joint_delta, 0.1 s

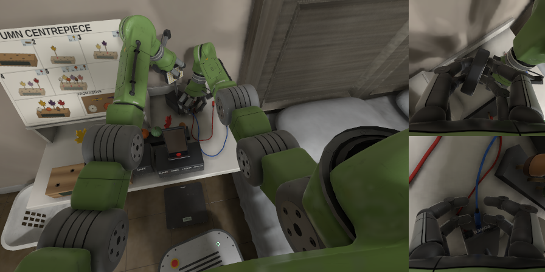R joints 6 55 17 16 155 128 21, 644 -167 30, -20 36 -91, -30 86 40, 22, tips 19 -20 131, 18 19 131, -18 19 130, -18 -19 130. L joints -24 49 35 29 42 -99 101, 721 -135 200, 38 -38 -84, -71 -71 0, 18, tips 19 22 145, 18 -12 146, -18 -25 145, -18 9 146. Torso joints 632. Base. Camera 101 -25 666, 52 -20 -83, -36 -93 0

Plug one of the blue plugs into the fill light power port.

R517411588587430582481501t500500499i500501500m500501500r500499500 L498492493502494509496485t500481492i499536478m499528489r499470482 T503
